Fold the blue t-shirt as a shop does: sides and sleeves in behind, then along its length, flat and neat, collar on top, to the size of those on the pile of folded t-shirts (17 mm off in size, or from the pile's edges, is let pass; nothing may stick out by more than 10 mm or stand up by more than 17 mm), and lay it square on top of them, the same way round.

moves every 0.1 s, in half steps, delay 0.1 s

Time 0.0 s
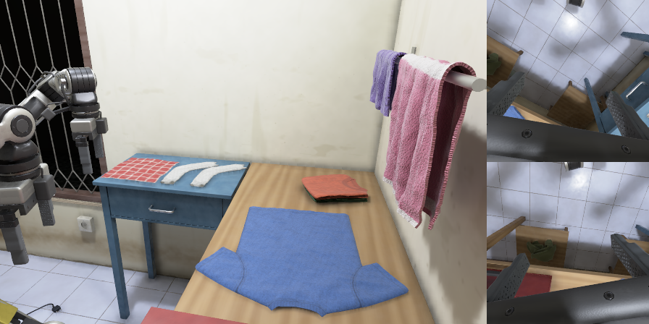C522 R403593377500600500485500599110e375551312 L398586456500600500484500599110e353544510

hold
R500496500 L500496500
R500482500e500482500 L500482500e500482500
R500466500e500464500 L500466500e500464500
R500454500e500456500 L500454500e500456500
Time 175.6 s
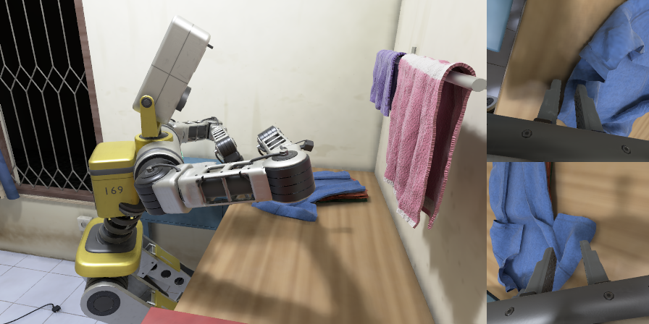C522 R540615485544581539532526409033e518567392 L505643522542590508591458498020e464597587

L490500502500500503500
L490494502500500506500
L489488500497500509503
L490480499497500509500
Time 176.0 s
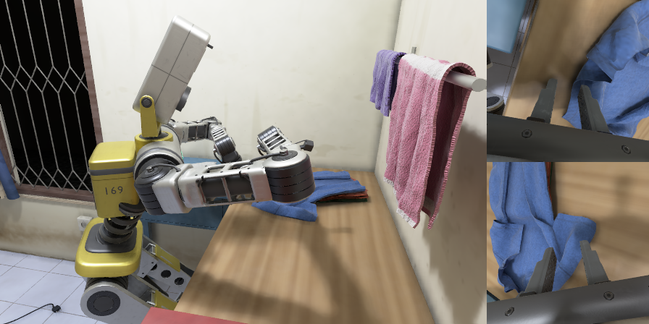C522 R540615486544581539532526409033e518567392 L503643522539592507592461498030e463597588

L493472502497500509500
L493468502499500510500
L494470503499500510500
L503472503497500511500
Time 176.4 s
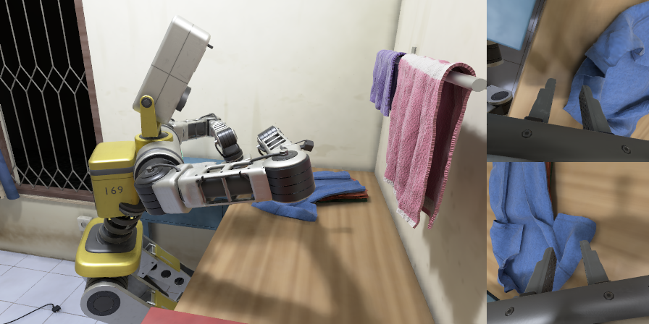C522 R540615485544581539532526409033e518567392 L501637522532595505595468499033e464593588

L511474508497498514500
L523474511499498516500
L531476514497498517500
L543476516496498516500e513482493
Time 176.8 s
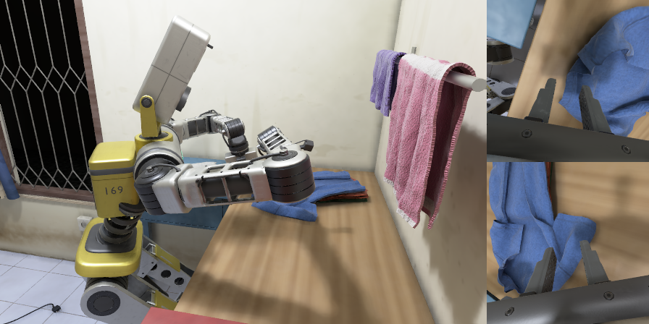C522 R540615485544581539532526409033e518567392 L503631524522597504597478500033e465590587

L553476520496498516500
L560476524499498516500
L567476526499498516500
Re500500500 L574476527496498516500e533474474
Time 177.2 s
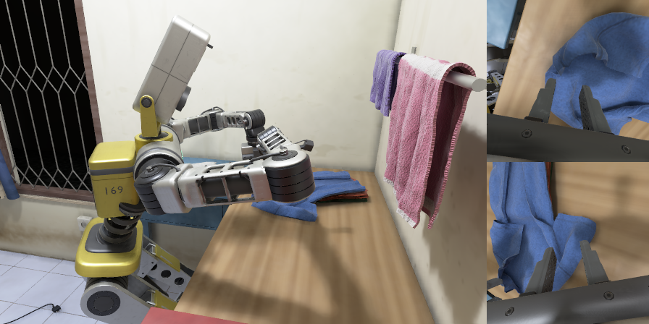C522 R540615485544581539532526409033e518566392 L515626528510600502600490502033e469587585

L574478527497498514500e535468470
L547486517e522480480
L516496507e507492493
L503500503500500500500e500500500
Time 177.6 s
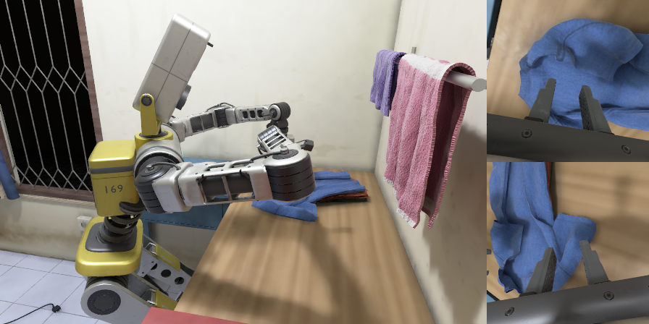C522 R540615485544581539532526409033e519566392 L529621533499600500600501503033e476582579

Le500502500
hold
hold
L507500501500514500500
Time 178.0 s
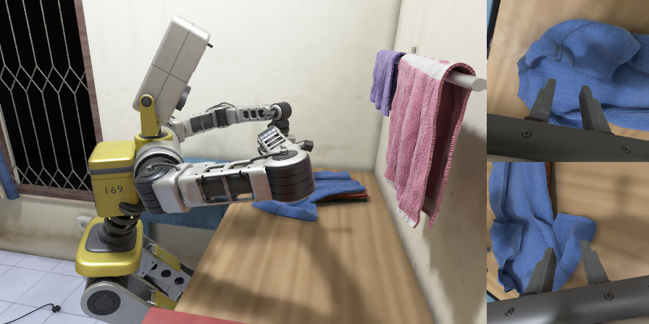C522 R540615485544581539532526409033e519566392 L529621533499600500600501503033e476582579

L517502503500528500500
L523502502500534500500
L520502502500534500500
L517502503500532500500
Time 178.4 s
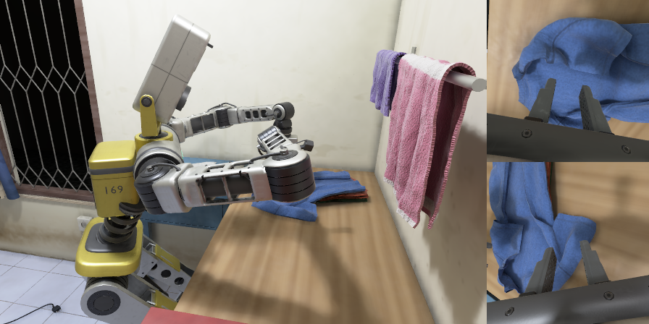C522 R540615485544581539532526409033e518566392 L532621534499600500599501486033e477582578

L518504501500532500500
L518504501499534499500
L517504503499534499500
L517504503501534499500
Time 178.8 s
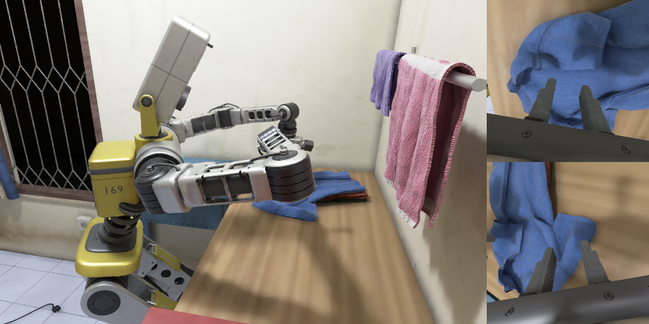C522 R540615485544581539532526409033e518566392 L536622534499600500592501461033e479582576

L517506500501534499500
L514506500500532500500
L514506503500532500500
L514506500500534500500
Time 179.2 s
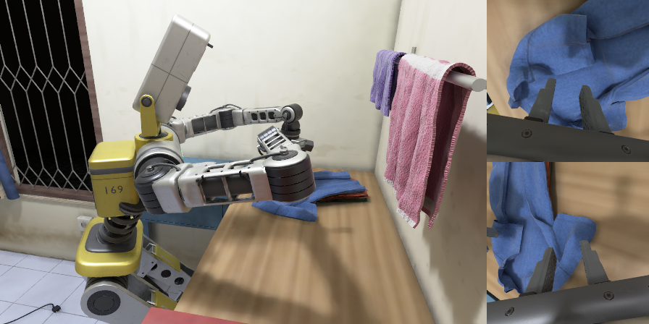C522 R540615485544581539532526409033e518566392 L539623535500600500579500439033e481582574

L513506498500534500500
L513508501500532500500
L513508501500532500500
L511508500500534500500
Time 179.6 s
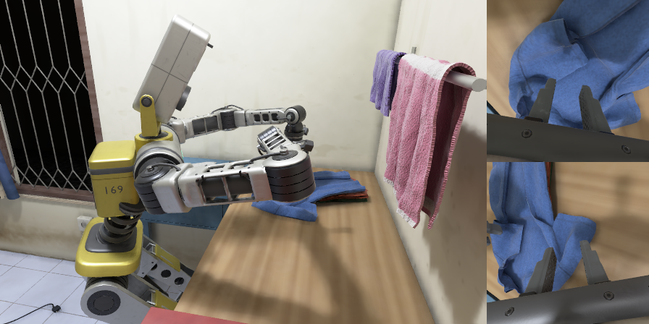C522 R540615485544581539532526409033e518566392 L542625535499600500561501421033e482583572

L510510498500534500500
L508510500500534500500
L507510498500532500500
L507516498500530500500
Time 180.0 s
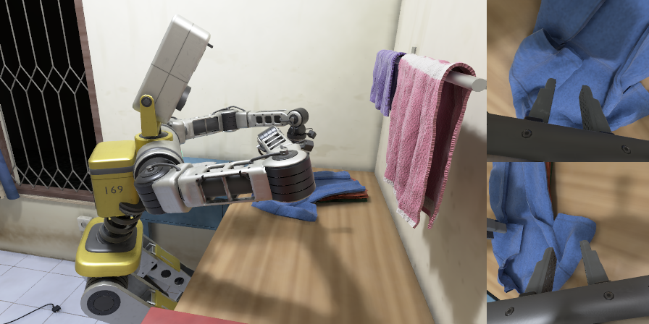C522 R540615485544581539532526409033e518566392 L545627535499600500538501408033e484584570

L508524497503528500500
L508530497504526501500
L506534497504526501500
L503534497503528500500
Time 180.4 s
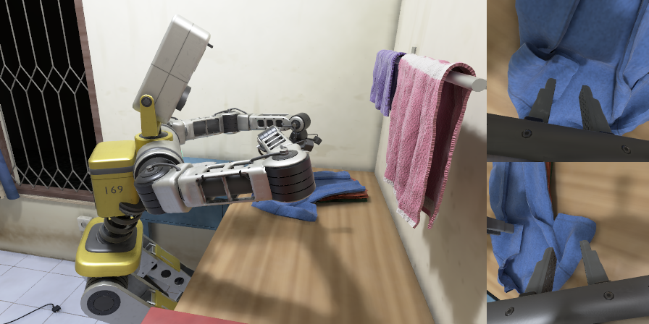C522 R540615485544581539532526409033e518566392 L546632534499600502517502401033e485585569

L503532497503526500500
L501526499503516500500
L501522499
L500520500
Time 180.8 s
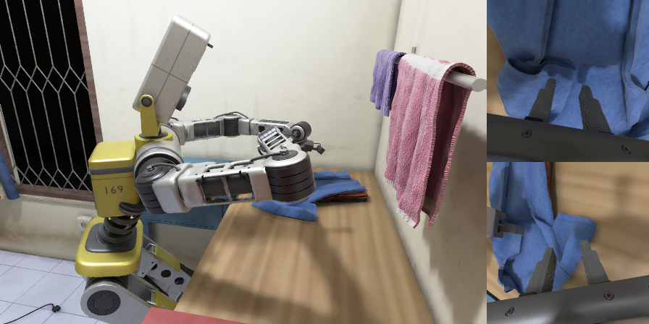C522 R540615485544581539532526409033e518566392 L547639534499600505499505400033e486588568

L500518500
L500516500
L500514500
hold
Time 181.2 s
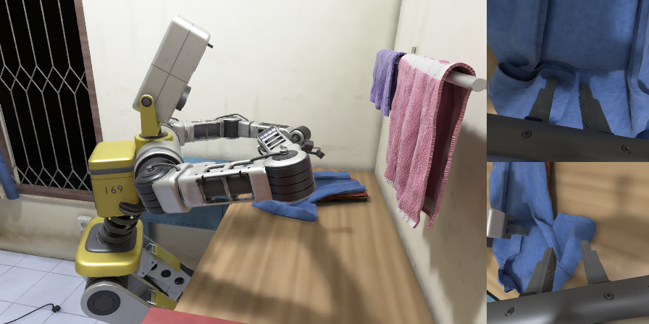C522 R540615485544581539532526409033e518566392 L547643534499600505499505400033e485590568

L500502500500500500495
L500500503
L500500506500500500490
L499500507
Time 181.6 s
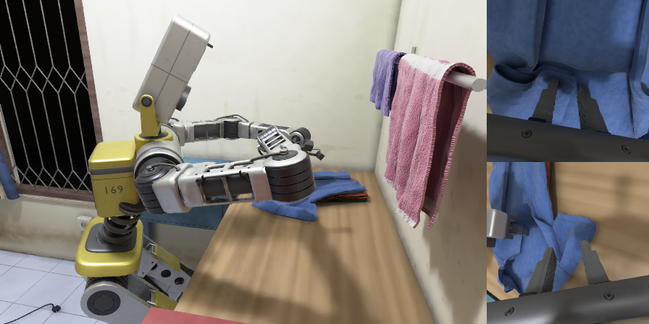C522 R540615485544581539532526409033e518566392 L547644534500600505499505400028e485590568

L500500506500500500494
L500500506
L502500507500500500494
L500498508
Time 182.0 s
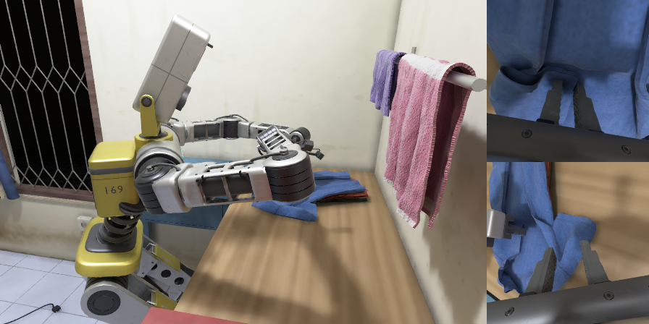C522 R540615485544581539532526409033e518566392 L547644535500600505499505400017e485590569

L499498507500500500497
L500500506
L500500506500500500495
L500500506
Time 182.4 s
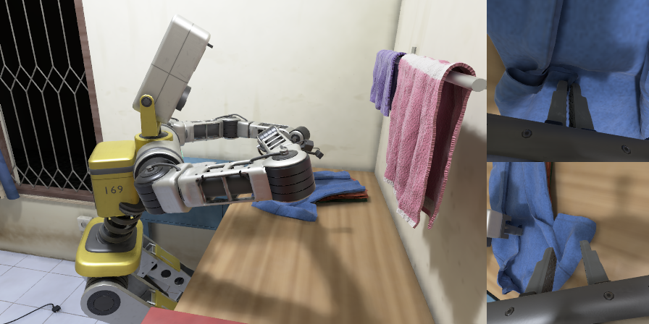C522 R540615485544581539532526409033e518566392 L547644537500600505499505400006e484590569

L500500506
hold
hold
hold
